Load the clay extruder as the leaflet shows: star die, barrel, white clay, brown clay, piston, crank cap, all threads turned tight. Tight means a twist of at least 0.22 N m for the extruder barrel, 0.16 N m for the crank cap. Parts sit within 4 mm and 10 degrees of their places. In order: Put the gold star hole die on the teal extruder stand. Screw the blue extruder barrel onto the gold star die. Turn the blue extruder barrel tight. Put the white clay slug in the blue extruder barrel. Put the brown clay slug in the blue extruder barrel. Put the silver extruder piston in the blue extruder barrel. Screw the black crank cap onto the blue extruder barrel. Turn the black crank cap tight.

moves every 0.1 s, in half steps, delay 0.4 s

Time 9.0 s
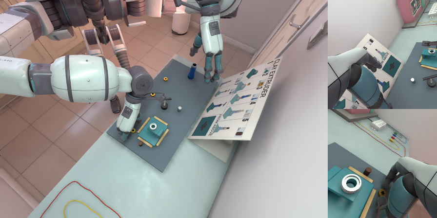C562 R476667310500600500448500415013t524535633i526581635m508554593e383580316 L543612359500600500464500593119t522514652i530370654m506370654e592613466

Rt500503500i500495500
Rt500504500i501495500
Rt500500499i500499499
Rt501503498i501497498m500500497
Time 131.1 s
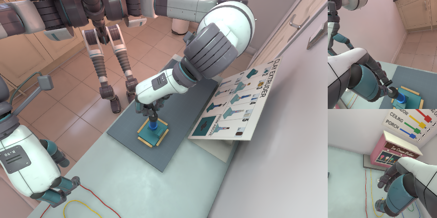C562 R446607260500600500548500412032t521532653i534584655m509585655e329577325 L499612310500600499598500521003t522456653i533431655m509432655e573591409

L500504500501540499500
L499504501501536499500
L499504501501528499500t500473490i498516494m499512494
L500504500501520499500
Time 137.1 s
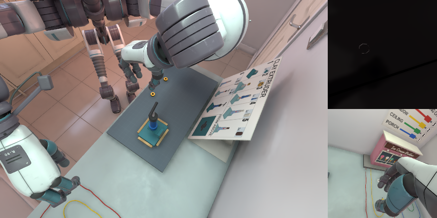C562 R446607260500600500548500412032t521532653i534584655m509585655e329577325 L492594324499600500583501444036t521471654i534414655m509414655e559586392

done
